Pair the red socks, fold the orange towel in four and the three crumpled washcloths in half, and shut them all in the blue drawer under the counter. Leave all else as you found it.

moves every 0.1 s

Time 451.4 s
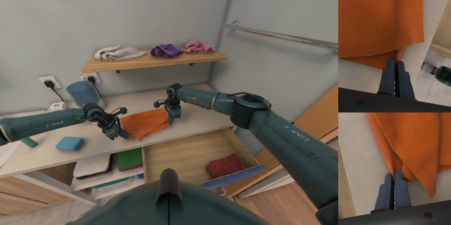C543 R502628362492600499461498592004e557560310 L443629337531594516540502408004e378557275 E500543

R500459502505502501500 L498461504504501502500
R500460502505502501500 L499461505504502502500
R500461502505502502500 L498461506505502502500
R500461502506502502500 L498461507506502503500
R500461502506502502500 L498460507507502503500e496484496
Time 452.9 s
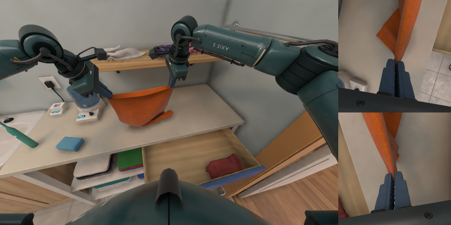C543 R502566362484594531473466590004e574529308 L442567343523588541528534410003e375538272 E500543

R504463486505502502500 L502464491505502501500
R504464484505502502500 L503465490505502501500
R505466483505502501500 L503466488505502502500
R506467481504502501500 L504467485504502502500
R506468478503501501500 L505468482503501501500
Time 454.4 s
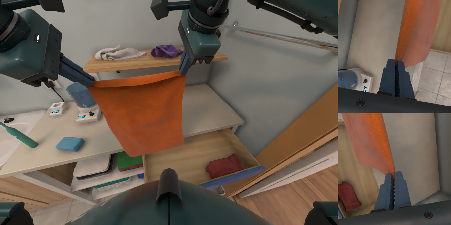C543 R510540332482588543478453586004e590515297 L449541316522583551522546414003e373528266 E500543

R500500500
hold
hold
hold
hold
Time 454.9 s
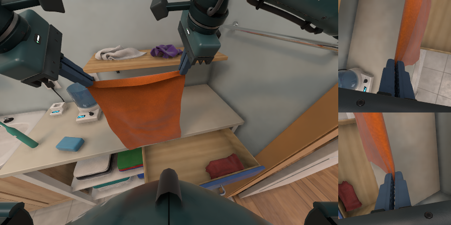C543 R510540332482588543478453586004e590515298 L449541316522583551522546414003e373528266 E500543

hold
hold
hold
hold
hold
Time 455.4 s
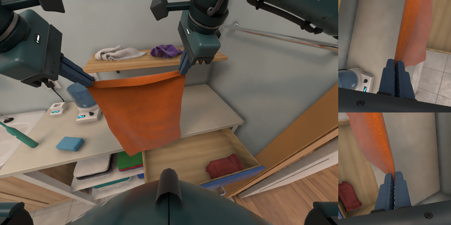C543 R510540332482588543478453586004e590515298 L449541316522583551522546414003e373528266 E500543

hold
hold
hold
hold
hold
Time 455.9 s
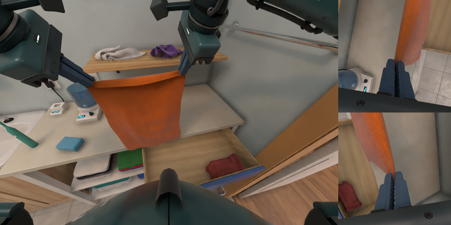C543 R510540332482588543478453586004e590515298 L449541316522583551522546414003e373528266 E500543

hold
hold
hold
hold
hold
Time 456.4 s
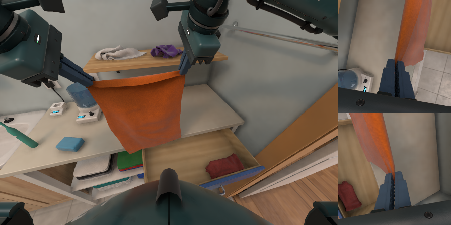C543 R510540332482588543478453586004e590515298 L449541316522583551522546414003e373528266 E500543

hold
hold
hold
hold
hold
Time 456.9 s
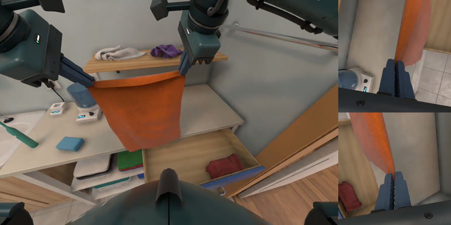C543 R510540332482588543478453586004e590515298 L449541316522583551522546414003e373528266 E500543

hold
R499504504 L499503504501500500500
R498508509501500501500 L498507509502500500500
R496511516502500501500 L496510516502500500500
R495511520503500501500 L495511520503500500500
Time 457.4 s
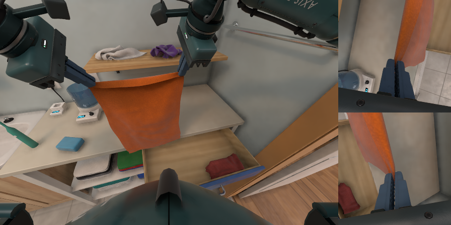C543 R509542336481588544478452585004e589517299 L448543320522582552522548415003e373530266 E500543

R494508523503500501500 L494509523503500501500e499502499
R494506524504500501500 L494506523503500501500e500502501
R494505524504500501500 L494503524504500501500
R494504524504500501500 L494503525504500501500
R493503525503500501500 L493503525504500501500
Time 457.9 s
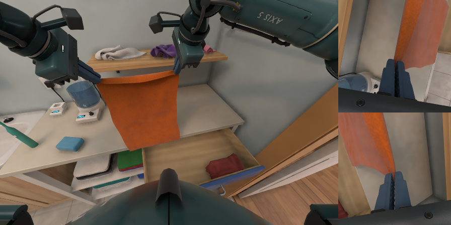C543 R506545348480585549479447582004e586520301 L445546332521580557522553418003e373532267 E500543

R494503525503500501500 L493503524503500501500
R494504524504500501500 L493504524503500501500
R494504524504500501500 L494504524503500501500
R494506524504500501500 L494505524504500501500
R494507524504500501500 L494507524504500501500
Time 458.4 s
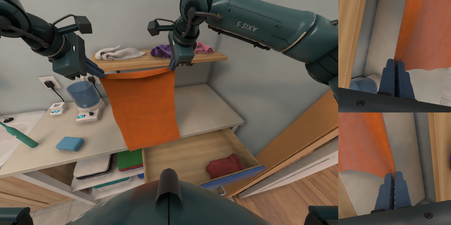C543 R503548361478582554479443579004e581522304 L441549345519577561520558421003e374534270 E500543

R494508524504500501500 L493508523504500501500
R494509523504500501500 L494509523504500501500
R494510522504500501500 L494509523504500501500
R494510522504500501500 L494510522503500501500e501502503
R494511522504500501500 L494511521504500501500
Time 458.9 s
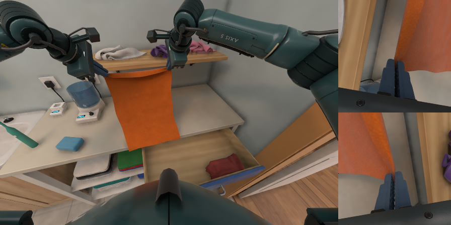C543 R499553373477578558480437575004e576526307 L438554357518573565519563424003e375536272 E500543

R495512521504500501500 L494511521
R495511518 L495511519503500500500
R496509516503501501500 L496509516503500500500
R497507512 L497507511
R498505508502500500500 L498505507502500501500
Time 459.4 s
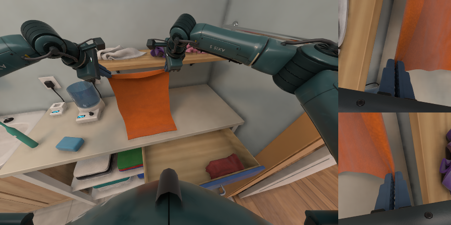C543 R497558382476575562482434573004e572530309 L436559366518570569519566428003e376538274 E500543

L499502504
R500501501
L500500500
hold
hold
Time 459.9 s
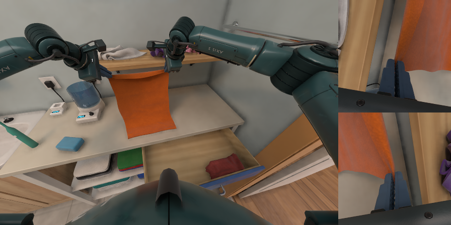C543 R497559383476574563481433572004e571531309 L435560367517569570519567428003e376539275 E500543

hold
hold
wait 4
R500505503 L500505503
R500511507501500501500 L500511507501499500500
R500518511 L500518511
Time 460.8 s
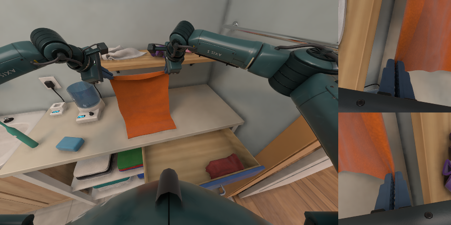C543 R497562385476574563482433572004e571532309 L435563369517569570519568429003e377539275 E500543

R500521513502500501500 L499522514502500500500
R500524513502500500500 L499525513502500501500
R499524512502500500500 L500525512
R500525511502500500500 L500525512
R501525511 L500526511501500500500
